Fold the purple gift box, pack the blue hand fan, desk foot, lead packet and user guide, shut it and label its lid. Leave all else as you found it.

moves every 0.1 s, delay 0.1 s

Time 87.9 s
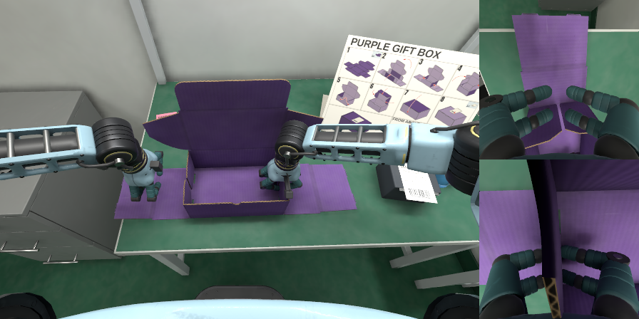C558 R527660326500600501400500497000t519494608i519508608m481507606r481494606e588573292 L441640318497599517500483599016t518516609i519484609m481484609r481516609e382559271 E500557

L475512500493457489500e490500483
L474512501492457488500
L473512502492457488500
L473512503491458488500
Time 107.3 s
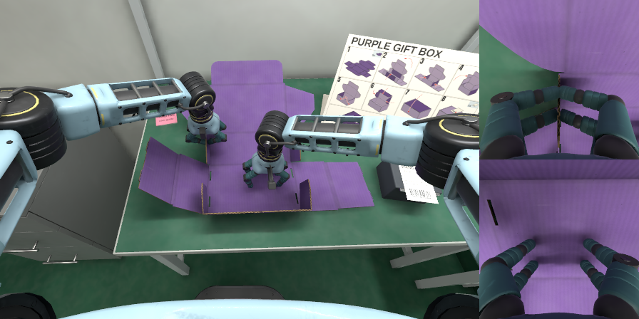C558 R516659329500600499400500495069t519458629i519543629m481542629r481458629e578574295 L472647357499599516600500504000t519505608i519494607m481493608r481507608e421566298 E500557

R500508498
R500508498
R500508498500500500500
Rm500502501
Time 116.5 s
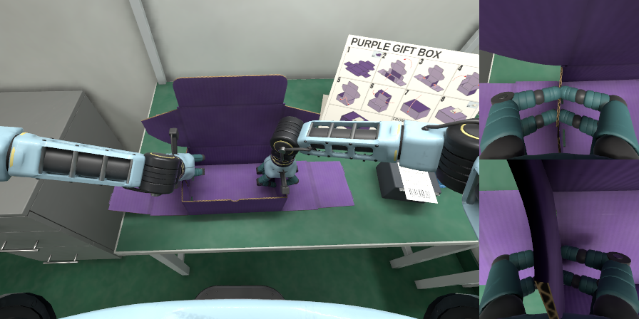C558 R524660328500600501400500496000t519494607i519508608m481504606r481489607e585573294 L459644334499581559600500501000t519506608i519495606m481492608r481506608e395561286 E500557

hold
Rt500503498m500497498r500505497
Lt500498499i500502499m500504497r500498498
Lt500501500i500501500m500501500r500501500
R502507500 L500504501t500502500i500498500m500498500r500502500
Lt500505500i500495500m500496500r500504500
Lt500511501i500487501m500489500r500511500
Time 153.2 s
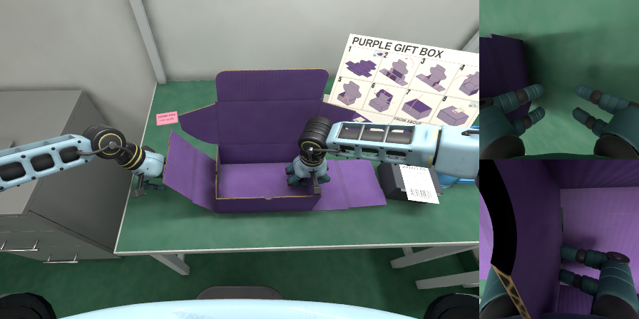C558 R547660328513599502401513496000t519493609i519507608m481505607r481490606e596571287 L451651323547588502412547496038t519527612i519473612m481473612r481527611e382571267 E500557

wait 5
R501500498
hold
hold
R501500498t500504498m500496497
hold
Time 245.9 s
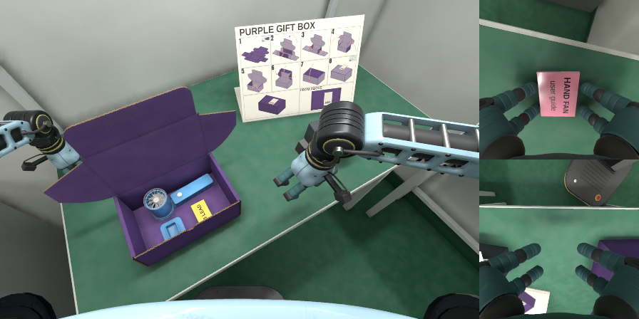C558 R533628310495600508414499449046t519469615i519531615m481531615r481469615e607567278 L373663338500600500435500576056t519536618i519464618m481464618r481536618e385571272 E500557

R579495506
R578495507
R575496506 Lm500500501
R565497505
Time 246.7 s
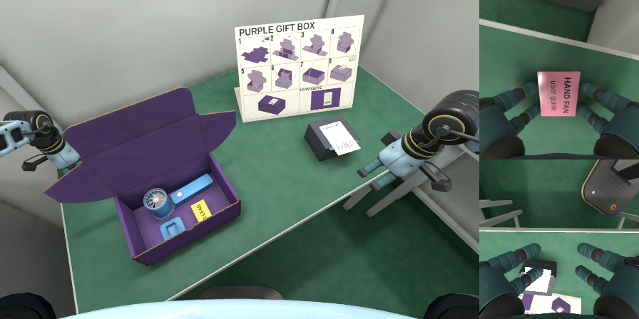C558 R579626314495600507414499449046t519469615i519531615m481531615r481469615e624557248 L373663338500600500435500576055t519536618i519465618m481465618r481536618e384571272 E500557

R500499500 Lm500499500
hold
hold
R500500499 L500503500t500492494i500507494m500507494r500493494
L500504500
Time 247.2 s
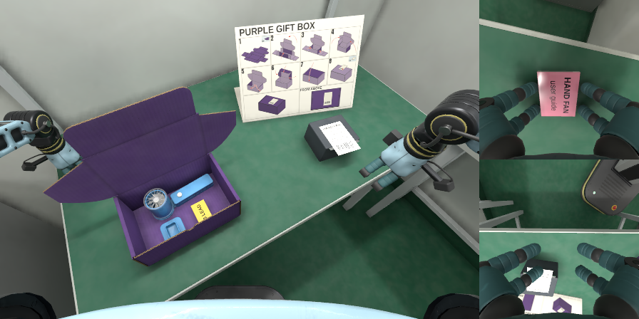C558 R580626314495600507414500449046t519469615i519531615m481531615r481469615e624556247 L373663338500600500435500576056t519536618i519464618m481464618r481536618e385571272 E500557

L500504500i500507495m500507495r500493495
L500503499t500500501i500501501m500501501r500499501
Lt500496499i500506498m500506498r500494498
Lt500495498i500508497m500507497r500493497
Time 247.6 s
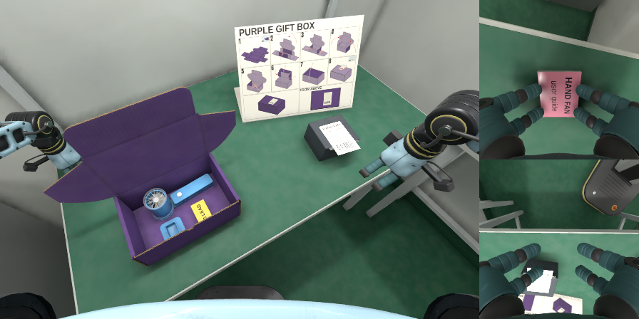C558 R580626314495600507414500449046t519469615i519531615m481531615r481469615e624556248 L373664338500600500435500576042t519528613i519471613m481471613r481529613e385571272 E500557

hold
Lt500496498i500506498
Lr500494498
hold
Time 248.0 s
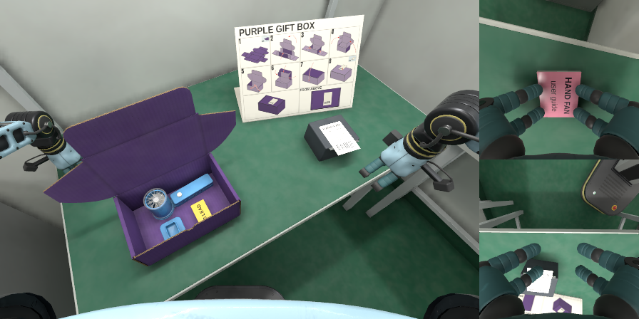C558 R580626314495600507414500449046t519469615i519531615m481531615r481469615e624556248 L373664338500600500435500576040t519528612i519472613m481472612r481528612e385571272 E500557

hold
hold
L500501499
L500498499
L500495499
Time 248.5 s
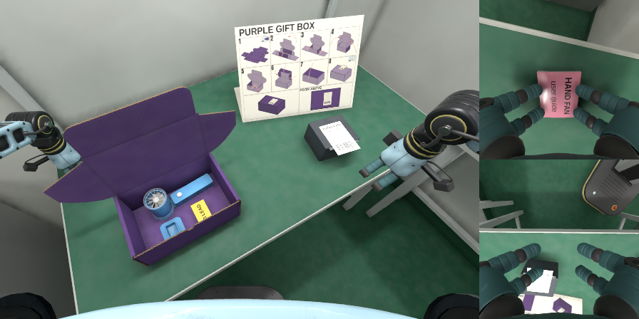C558 R580626314495600507414500449046t519469615i519531615m481531615r481469615e624556248 L373664338500600500435500576040t519528612i519472612m481472612r481528612e385571272 E500557

L500491499
L500484498
L500477498e493486497
L500470498
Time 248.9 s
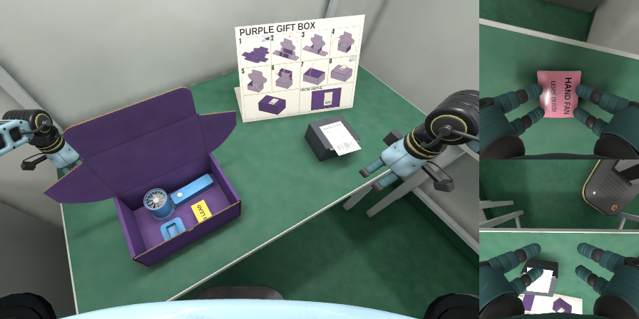C558 R580626314496600507414500449046t519469615i519531615m481531615r481469615e624556247 L374661338500600500435500576040t519528612i519472613m481472612r481528612e384570271 E500557

L500467499
L500475499
L500486499
hold
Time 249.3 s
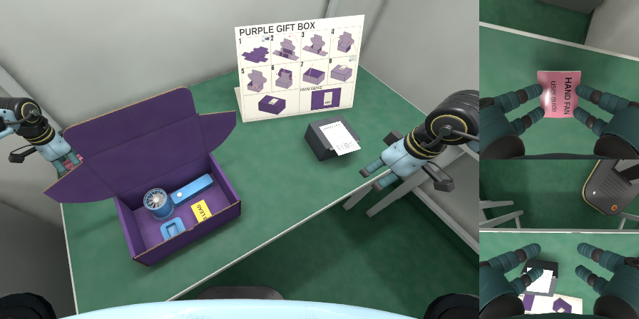C558 R580626314495600507414500449046t519469615i519531615m481531615r481469615e624556247 L373652338500600501435499576040t519528612i519472613m481472612r481528612e381564268 E500557

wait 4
L500500498
hold
hold
hold
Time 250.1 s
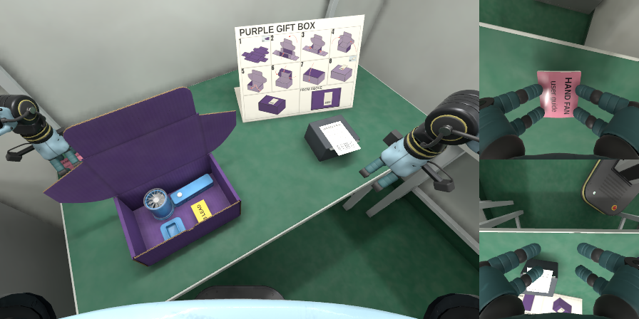C558 R580626314495600507414500449046t519469615i519531615m481531615r481469615e624556247 L373651338500600500435500576040t519528612i519472613m481472612r481528612e381564268 E500557

B500500501
B498498508
B495495520
B491492535
B488489549
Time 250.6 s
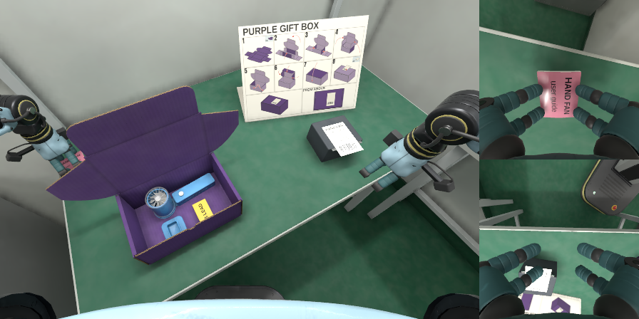C558 R580626314496600507414500449046t519469615i519531615m481531615r481469615e624556246 L374651337500600500435500576040t519528612i519472613m481472612r481528612e381564267 E500557

B485486561
B483483570
B482482575
B482482578
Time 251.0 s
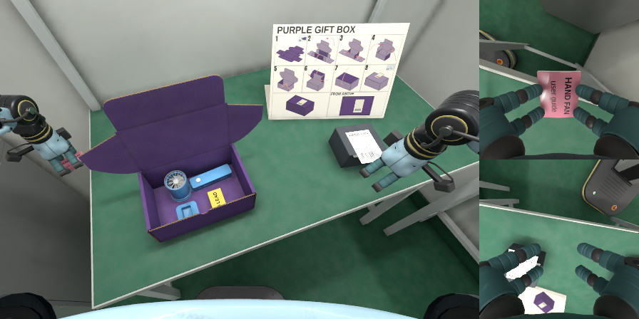C558 R580626314496600507414500449046t519469615i519531615m481531615r481469615e624556247 L374651337500600500435500576040t519528612i519472613m481472612r481528612e381564268 E500557

B482482577
B483483573
B484485565
B487487555
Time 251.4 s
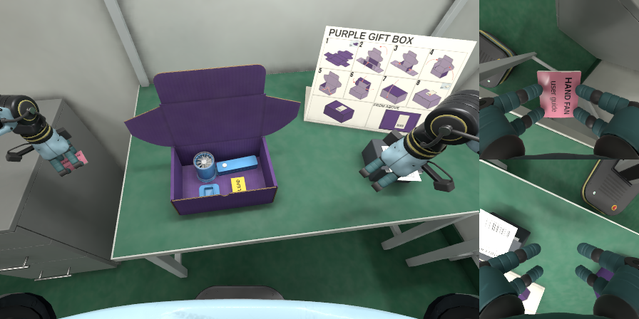C558 R580626314495600507414500449046t519469615i519531615m481531615r481469615e624556247 L374651338500600500435500576040t519528612i519472613m481472612r481528612e381564268 E500557

B490490542
B493494528
B496498513
hold
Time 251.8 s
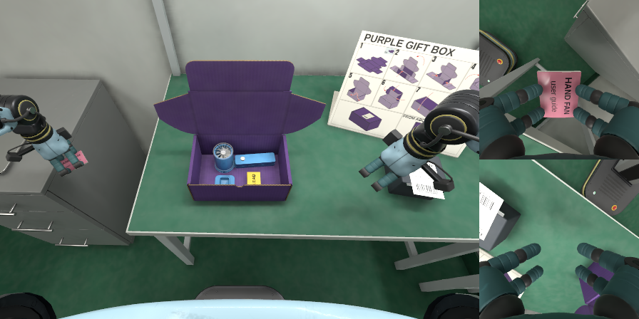C558 R580626314495600507414500449046t519469615i519531615m481531615r481469615e624556248 L373651338500600501435500576040t519528612i519472613m481472612r481528612e380564268 E500557

hold
hold
hold
hold
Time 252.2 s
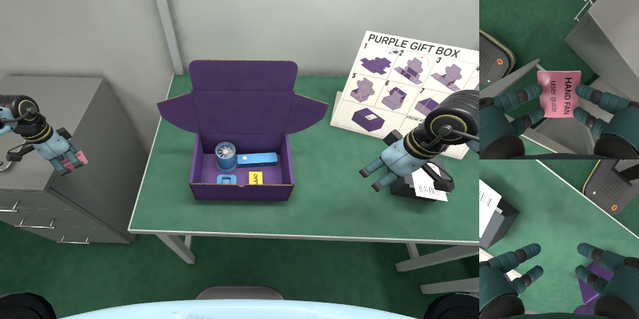C558 R580626314496600507414500449046t519469615i519531615m481531615r481469615e624556247 L374651338500600500435500576040t519528612i519472613m481472612r481528612e381564268 E500557

L526495497500495500500
L552491495501491499500
L573487494501488498500
L579485493501486498500
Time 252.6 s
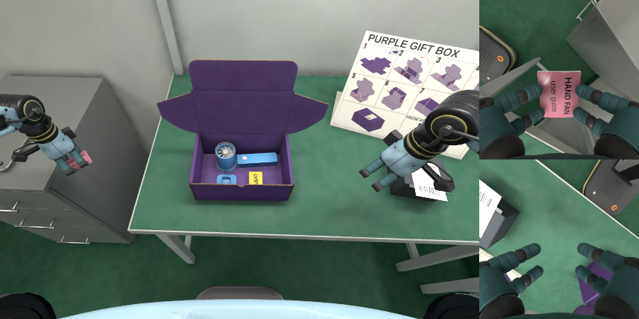C558 R580626314496600507414500449046t519469615i519531615m481531615r481469615e624556247 L380650337500600501432500573040t519528612i519472613m481472612r481528612e380563267 E500557

L580483493501485498500
L580482493501485498500m500505499r500494497
L579481492500485498500
L579479493500485497500e513496521
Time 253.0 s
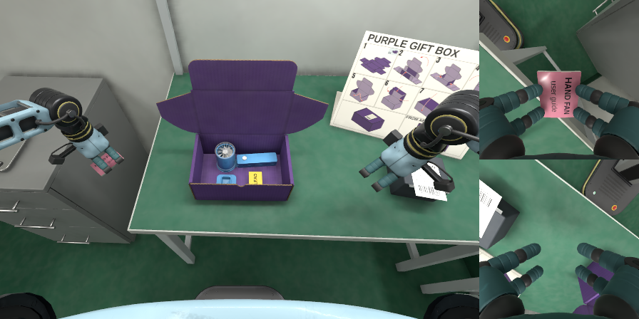C558 R580626314495600507414500449046t519469615i519531615m481531615r481469615e624556247 L406645336501600502421499561040t519528612i519472613m481472613r481528612e380562268 E500557

L579478492500484498500
L579479492500484498500
L578480491499484498500
L578481492499484498500
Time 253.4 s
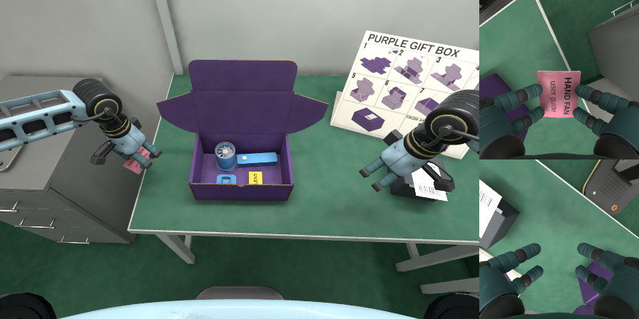C558 R580626314495600507414500449046t519469615i519531615m481531615r481469615e624556247 L432638334502600503411500545040t519527612i519472613m481472613r481527612e385561275 E500557

L579483492499484499500
L579486491499484499500e545502537
L579490491499484500500e551502536
L579493491499485500500e555501533
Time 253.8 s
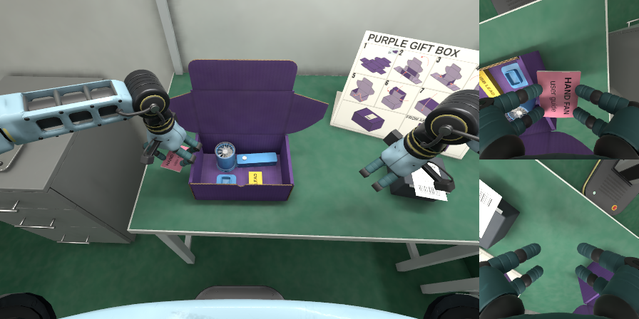C558 R580626314496600507414500449046t519469615i519531615m481531615r481469615e624556247 L455633332502600503405501530040t519527612i519472613m481472613r481527612e396562287 E500557

L580496492499486500500
L580498492499487500500
L580500492499488500500
L577506493499490500500
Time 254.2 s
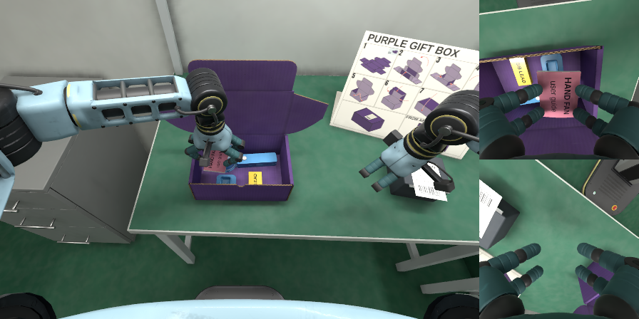C558 R580626314495600507414500449046t519469615i519531615m481531615r481469615e624556247 L486631329501600501401500511040t519527612i519472613m481472613r481527612e416563297 E500557

L560526494499492500500
L540547496
L518561498
L505563499
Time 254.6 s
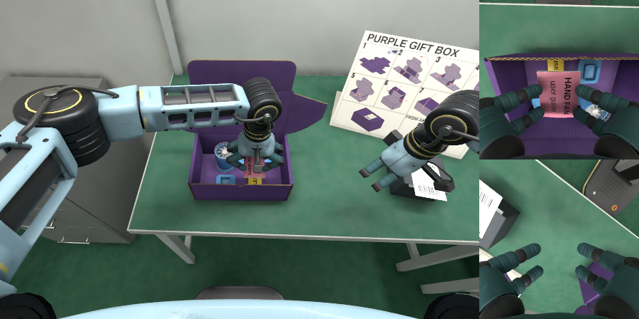C558 R580626314495600507414500449046t519469615i519531615m481531615r481469615e623556247 L507638327499600499400499501040t519527612i519472613m481472613r481527612e437568300 E500557

L499553499
L498540499
L498523500
hold
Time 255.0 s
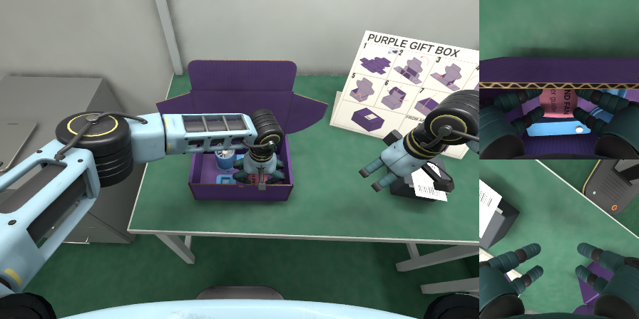C558 R580626314495600507414500449046t519469615i519531615m481531615r481469615e624556247 L510656327500600499400500501040t519527612i519472613m481472613r481527612e444576297 E500557

hold
hold
L498500499
hold
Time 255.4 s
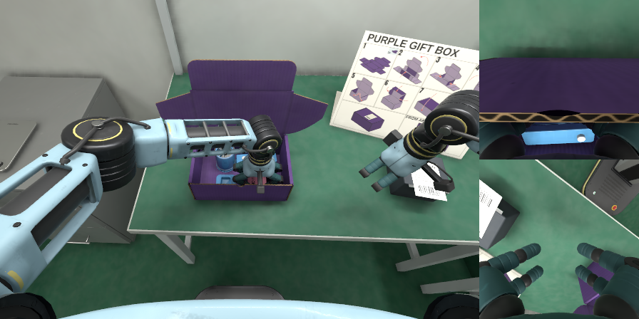C558 R580626314495600507414500449046t519469615i519531615m481531615r481469615e623556247 L509659327500600500400500501040t519527612i519472613m481472613r481527612e444578297 E500557

hold
hold
L498500499
hold
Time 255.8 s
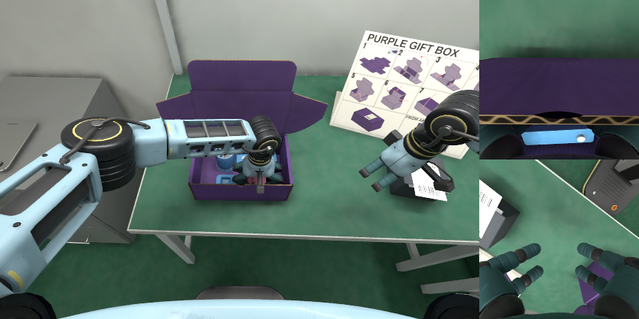C558 R580626314495600507414500449046t519469615i519531615m481531615r481469615e623556247 L509659327500600500400500501040t519527612i519471613m481472613r481527612e444578297 E500557

hold
hold
R496495519511498510500t500493506i500508507m500508507r500492507 Lt500498499i500505498r500496499
R493491539521496519500t500491509i500509509m500509509r500491509 L498495500t500499500i500502500m500502500r500499500
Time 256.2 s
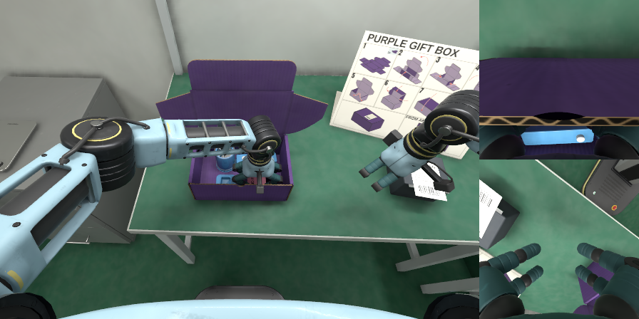C558 R580626314495600507414500449046t519469615i519531615m481531615r481469615e623556247 L509659327500600500400500501040t519527612i519471613m481472613r481527612e443578297 E500557

R491488554530494527500 L498475499t500501501i500498502m500498502r500501501
R491486558534493528500 L499451499t500504503i500494504m500494504r500504503
R490486557536492529500 L498432499501500500500t500507506i500491507m500491507r500508506
R489486557536492528500 L494427498502501499500t500509510i500490509m500490509r500511511
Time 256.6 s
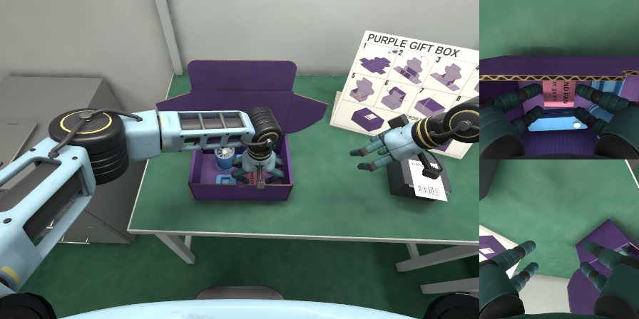C558 R576622332466587535419492442064t519460624i519540623m481540624r481460624e624556244 L509650327500600500400500501045t519530614i519468616m481468616r481529614e441575298 E500557

R487487556537492528500 L480432497509505496500t500509509r500509509
R485488557537493527500 L463441495517509491500
R481489557536494527500 L446450497523513488500e414472486
R476488556535495527500 L436457500525515486500
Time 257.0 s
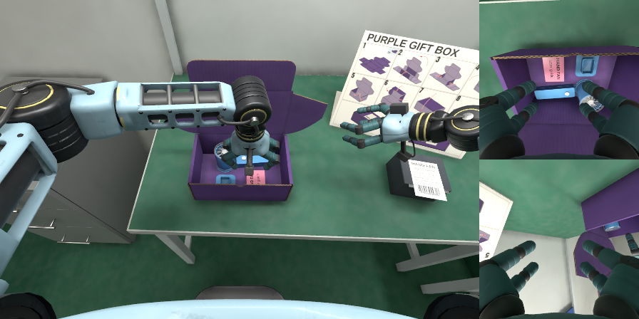C558 R569618351437552557430492429064t519460624i519540624m481540624r481460624e622560248 L502628327507599513400506507064t519540624i519460623m481460624r481539623e428564300 E500557

R474489550533496526500 L432462504525516487500
R476491541528497523500 L431466509525516487500
R484494526519499516500 L431469513524516488500
R491497512 L431472517524516489500e432492427
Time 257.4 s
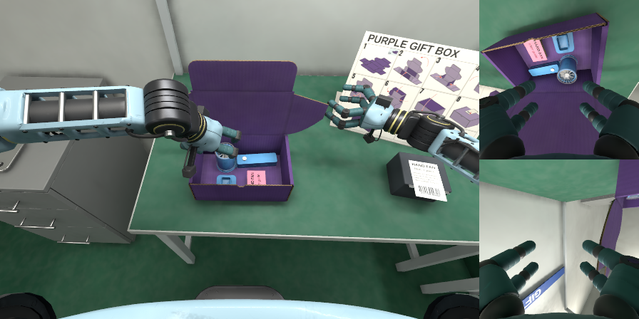C558 R562614367424510564436498423064t519460624i519540624m481540624r481460624e615578260 L481615330526589538405516528064t519540624i519460624m481460624r481540624e397558288 E500557

L431475521523516489500
L432478525523516488500
L435483529523515488500
L439487532524514488500
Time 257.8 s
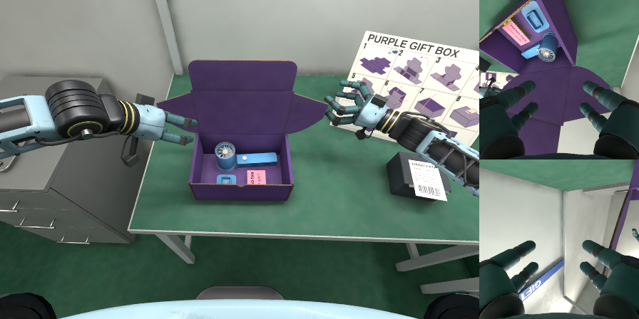C558 R561613369423503564436500423064t519460624i519540624m481540624r481460624e611583263 L459607338546572552415518550064t519540624i519460624m481460624r481540624e377556263 E500557

L447492533523512488500
L455496533522510489500
R500499499 L461499533521508489500
L468505536523508488500e506530509
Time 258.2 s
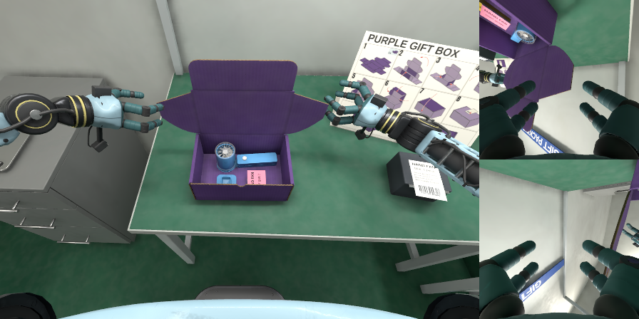C558 R560613369424503564436500424064t519460624i519540624m481540624r481460624e611583263 L442604349563550559426515566064t519540624i519460624m481460624r481540624e372556251 E500557

L477514544527509485500e516553521
L487522548530507482500
L499526545528504482500
L507525533522501485500
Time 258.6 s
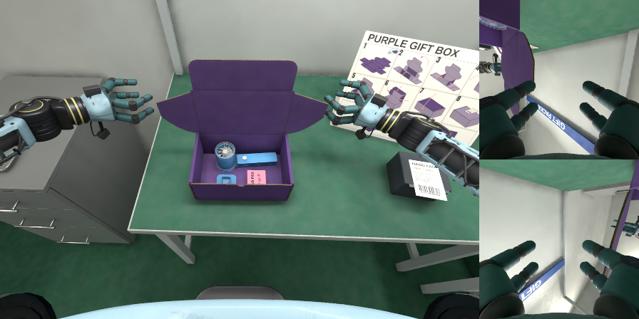C558 R560613369424503565435500424064t519460624i519540624m481540624r481460624e611583263 L435607361574526562435507576064t519540624i519460624m481460624r481540624e376570256 E500557

L510516518513500491500
hold
hold
L503499498501500500500
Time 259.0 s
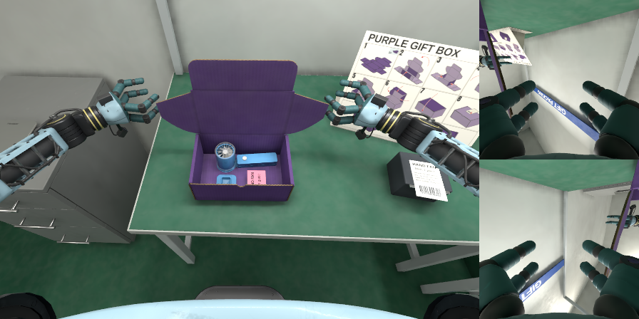C558 R560613369424503565435500424064t519460624i519540624m481540624r481460624e611583262 L436613370577504564436501577064t519540624i519460624m481460624r481540624e386585263 E500557

hold
L501499499
hold
hold
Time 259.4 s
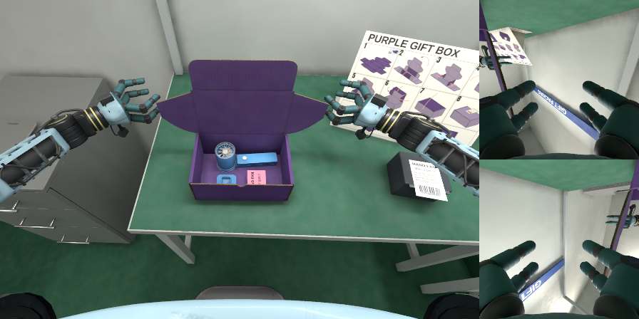C558 R560613369424503564436500424064t519460624i519540624m481540624r481460624e611583263 L437613370577504564436500577064t519540624i519460624m481460624r481540624e386585263 E500557

L501498498
R499499498 L502498498
hold
hold
hold
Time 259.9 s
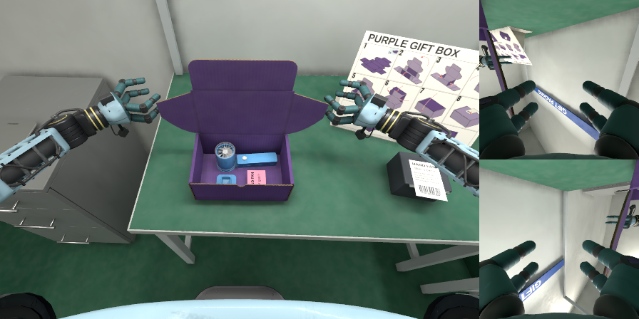C558 R560613369424503564436500424064t519460624i519540624m481540624r481460624e611583263 L437613370577503564436500577064t519540624i519460624m481460624r481540624e386585263 E500557

R496499496 L504499497
R493499493 L507499494
R492499487 L508499488
R494499483 L506499483
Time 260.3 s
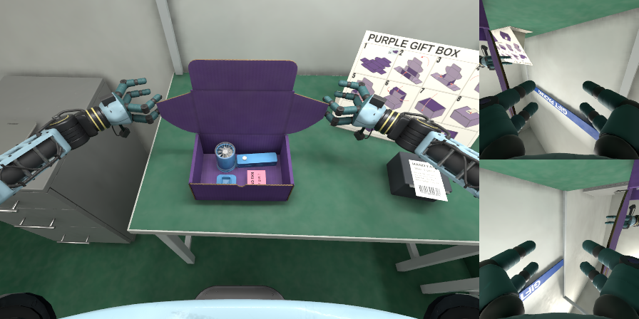C558 R559613368424503565435500424064t519460624i519540624m481540624r481460624e611583262 L439613369577504564436500577064t519540624i519460624m481460624r481540624e386585262 E500557

R494499478 L505500478500501500500
R492499475501498500500 L507499474500503500500
R488499472500494500500m500501500 L512499472500507500500
R483499472500489500500i500502500 L516499471500511500500
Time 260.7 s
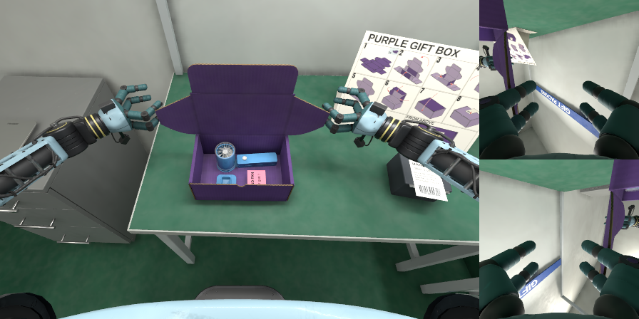C558 R557613361423503564436500423063t519460624i519539624m481539624r481460624e614582257 L440613362578504562437500578063t519540624i519461624m481461624r481540624e383584258 E500557

R478499472500484500500m500502500 L522499471500515500500
R475499473500481500500 L525499472500519500500m500499500
R471497477500477500500i500503500m500501500 L529497476500523500500i500498500m500499500
R469495482500473500500 L531495482500527500500
